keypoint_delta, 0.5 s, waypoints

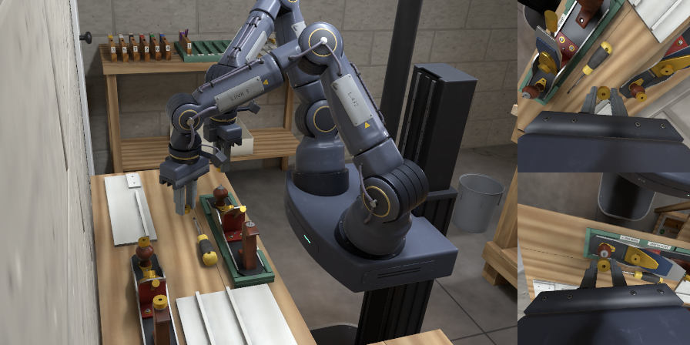R -61 613 1186, 0 100 0, 57 0 -82, 24. L -129 625 999, 0 100 0, -58 0 -82, 24. Base. Camera 1612, 3 47 88, 100 -6 0

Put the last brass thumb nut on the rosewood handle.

R500500500513500481487500519 L607455460522499516479499483 B500500500
